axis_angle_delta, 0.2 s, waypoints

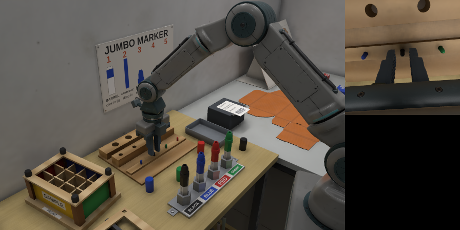R 614 -93 33, 0 0 -100, -30 -95 0, 20. Camera 204 667 652, 36 -79 -49, -91 -41 0

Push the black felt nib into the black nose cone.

position: 0.0 0.0 -1.0; rotation: -0.95 -0.32 0.06 0.5
